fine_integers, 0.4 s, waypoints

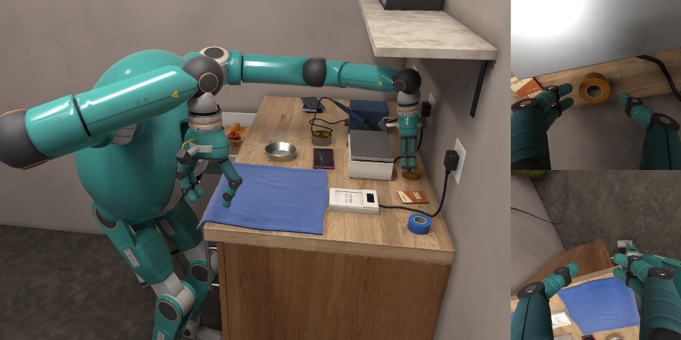R 379 -336 318, 0 -1 -100, -100 1 0, 50, tips 0 -34 145, 12 33 146, -12 33 146. L 704 241 186, 20 -1 -98, 0 100 -1, 66, tips 0 42 146, 12 -41 146, -12 -41 146. Base. Camera 757 -944 757, -37 80 -47, 91 41 -1
37943,-33644,31791,22056,-22343,86,4995,0,-3416,14507,1151,3289,14611,-1152,3289,14611,70407,24054,18633,41,29361,-95,6625,0,4233,14554,1151,-4112,14629,-1152,-4092,14641,0,0,0

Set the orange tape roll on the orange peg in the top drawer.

37936,-33650,31803,22060,-22343,87,5034,0,-3446,14512,1151,3325,14616,-1151,3326,14616,70871,24035,16353,-16,29344,-95,6560,0,4200,14553,1151,-4074,14627,-1152,-4054,14639,-1,0,0
